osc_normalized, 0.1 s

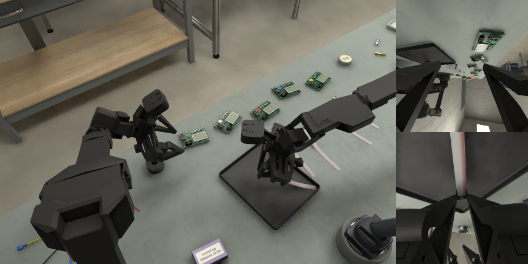R 253 78 52, 26 31 -92, -72 69 3, 16. L 427 209 94, -19 -73 -66, 97 -24 -1, 66. Camera 1 397 700, 54 -32 -78, -56 -83 -5

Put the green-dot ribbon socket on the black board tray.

[0.013, 0.012, -0.054, 0.000, 0.000, 0.000, 0.65, 0.000, 0.000, 0.000, 0.000, 0.000, 0.000, -0.99]
